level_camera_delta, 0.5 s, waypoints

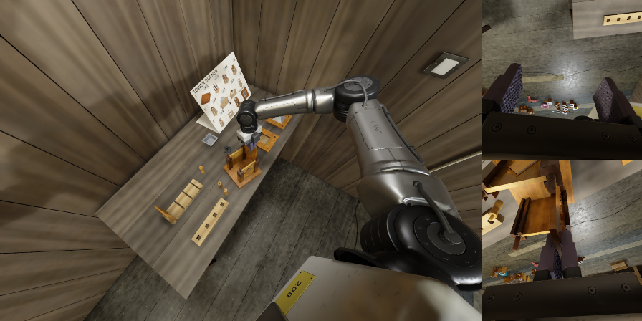R 47 617 393, 13 98 -18, 80 1 60, 5. L -414 180 -162, 0 100 0, 76 0 64, 94. Base. Head -40 63. Camera 1647, 0 89 46, 100 0 0

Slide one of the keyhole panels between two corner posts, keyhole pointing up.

R500567500500500500495 L500500500 B500500500 E500500
